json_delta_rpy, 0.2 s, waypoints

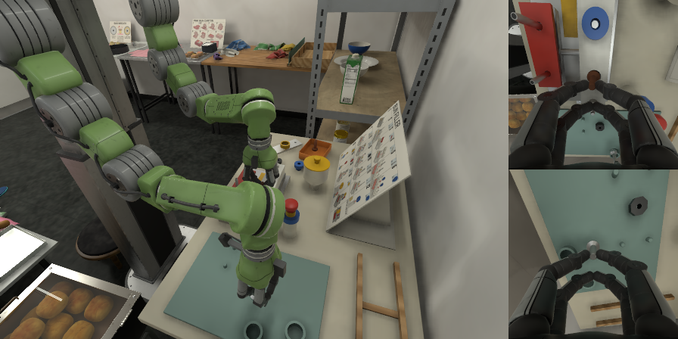R 578 -284 92, 0 0 -100, 16 99 0, 7, tips 18 -11 146, 18 12 146, -18 6 143, -18 -6 143. L 480 -4 124, 0 0 -100, 100 0 0, 7, tips 18 9 147, 18 -13 146, -18 -6 144, -18 6 144. Camera 682 -530 633, -31 72 -62, 93 35 -5

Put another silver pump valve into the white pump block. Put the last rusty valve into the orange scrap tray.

{"right": {"position": {"x": -9.7, "y": 37.1, "z": 29.3}, "rotation": {"roll": -0.2, "pitch": 0.5, "yaw": 4.7}, "grip": 0.00, "thumb": {"thumb_x": 0.0, "thumb_y": 10.8, "thumb_z": -4.7}, "index": {"index_x": 0.0, "index_y": -14.4, "index_z": -6.5}, "middle": {"middle_x": 0.0, "middle_y": -7.6, "middle_z": -3.6}, "ring": {"ring_x": 0.0, "ring_y": 7.5, "ring_z": -3.6}}, "left": {"position": {"x": 1.6, "y": 6.6, "z": 20.3}, "rotation": {"roll": 0.1, "pitch": 0.0, "yaw": 1.1}, "grip": 0.00, "thumb": {"thumb_x": -0.2, "thumb_y": -10.7, "thumb_z": -5.8}, "index": {"index_x": -1.0, "index_y": 15.5, "index_z": -6.5}, "middle": {"middle_x": 0.0, "middle_y": 8.0, "middle_z": -4.0}, "ring": {"ring_x": 0.0, "ring_y": -7.5, "ring_z": -3.5}}}
